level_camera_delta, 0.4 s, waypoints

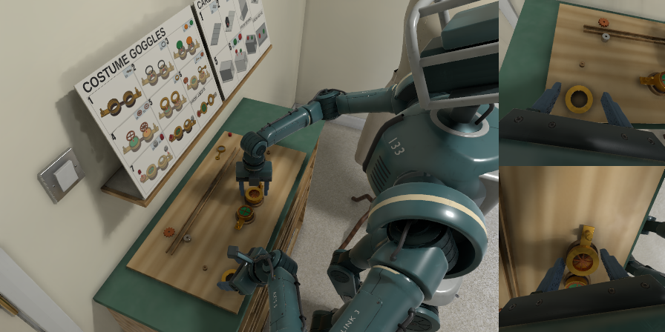R 16 861 729, 2 100 0, 100 -2 0, 67. L -50 849 435, -56 76 33, 51 0 86, 75. Base. Camera 911, 0 71 70, 100 0 0

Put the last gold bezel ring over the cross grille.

R497473499499462500500 L500500500500500500500 B500500500
